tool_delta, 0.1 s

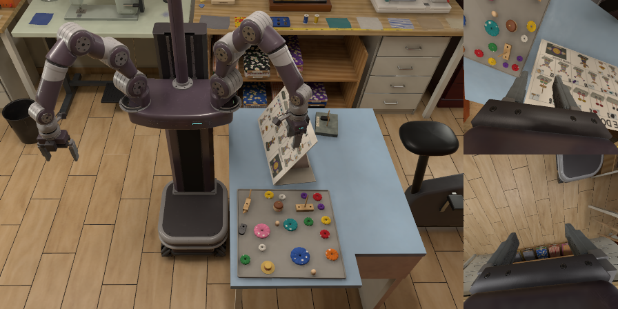R -626 1126 976, 0 100 0, 100 0 1, 94. L 256 1103 1058, 2 100 0, -26 0 97, 51. Base. Camera 1374, 1 75 66, 100 -1 0

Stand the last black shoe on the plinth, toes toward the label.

R500500500500500500500 L543471529501502477500 B500500500
